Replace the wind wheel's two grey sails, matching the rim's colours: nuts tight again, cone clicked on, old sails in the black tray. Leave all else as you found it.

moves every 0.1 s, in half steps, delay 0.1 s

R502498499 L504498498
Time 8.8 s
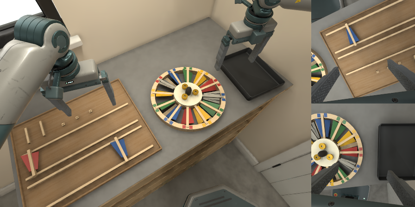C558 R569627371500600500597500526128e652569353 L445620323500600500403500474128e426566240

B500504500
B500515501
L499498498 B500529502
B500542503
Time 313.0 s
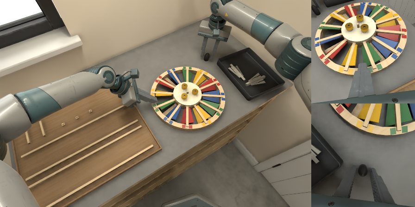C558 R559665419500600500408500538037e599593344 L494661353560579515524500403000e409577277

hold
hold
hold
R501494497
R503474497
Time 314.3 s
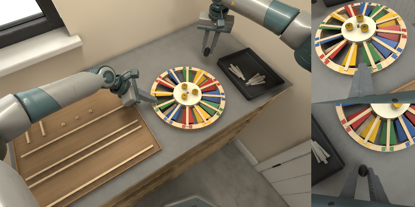C558 R551647405500600502402500519025e611584343 L494661353560579515524500403000e408577277

R430500363496448500500e521502498
R430502363496448502500e508500499
R428502363496448502500
R433502370498450501500
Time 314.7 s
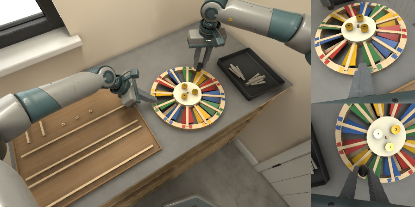C558 R540647384500600501400500491025e615584343 L494661353560579515524500403000e409577277

R438498383498454501500
R451498406497464499500
R464500431497474499500
R481500460498486501500
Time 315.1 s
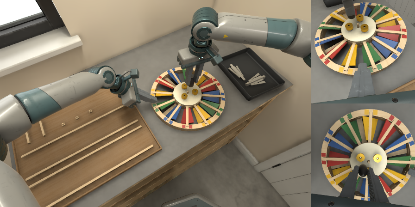C558 R530647364501600501407501464025e612584343 L494661353560579515524500403000e409578277

hold
hold
hold
hold
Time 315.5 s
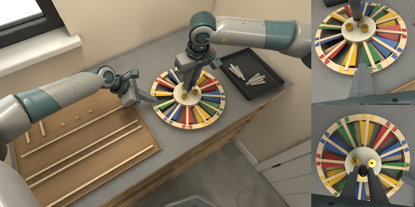C558 R529647362500600500407500462025e612584343 L494661353560579515524500403000e409578277

hold
hold
R500498500
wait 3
R500514500
R500528500
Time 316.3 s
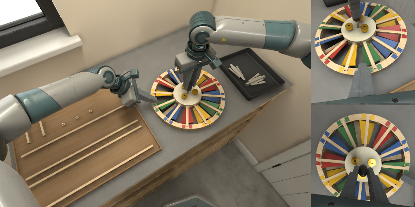C558 R529647362500600500407500462025e612584343 L494661353560579515524500403000e409578277

R500534500
R501528497
R501524497
R501522497
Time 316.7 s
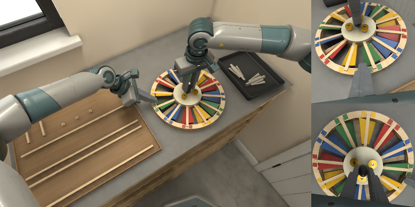C558 R529653362500600500407500462025e612587343 L494661353560579515524500403000e409578277

R502520499
R502516499
R502516499
R501520497
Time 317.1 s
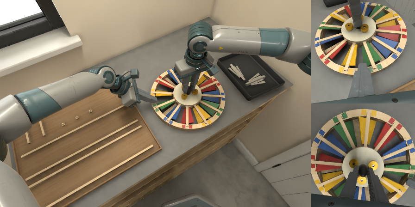C558 R529655362500600500407500462025e612589343 L494661353560579515524501403000e409578277

R502526499 L501506497
R502530499
R500530500
R500528500
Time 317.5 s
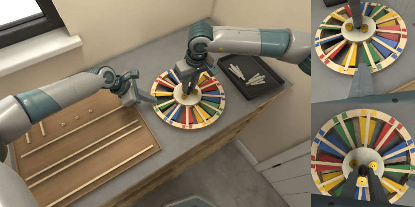C558 R529655362500600501407500462025e612589343 L494661353560579515524501403000e409578277

R500522500
R500512500
R500502500
R499496498
R499494498
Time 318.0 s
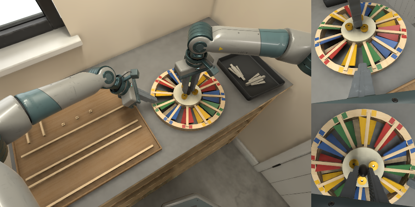C558 R529655362500600500407500462025e612589343 L494661353560579515524500403000e409578277

hold
hold
R499494498500498500518
hold
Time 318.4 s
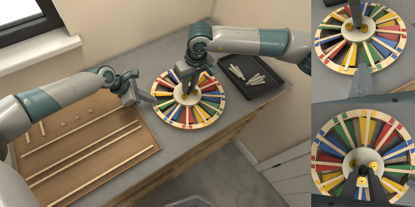C558 R529655362500600500407500462025e612589343 L494661353560579514523500403000e409578277

hold
hold
R502488499 L501496497
R502468499 L501476497
